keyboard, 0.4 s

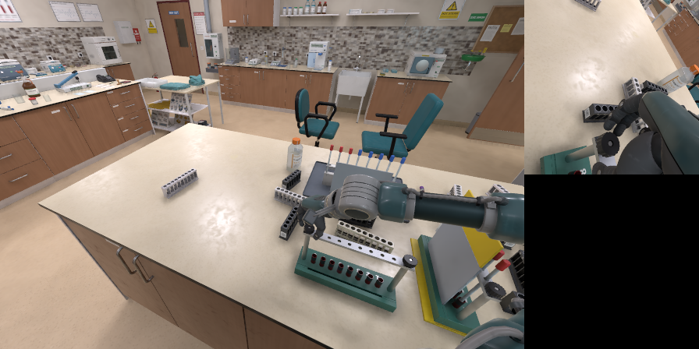R 135 473 398, 2 100 0, -43 1 90, 41, tips 15 19 124, 24 74 125, 6 75 125, -10 41 63, -22 40 57. Base. Head -29 35. Camera 658, 0 58 81, 100 0 0

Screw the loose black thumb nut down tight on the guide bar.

> w2 q29 ring 0 0 2 little 1 0 1
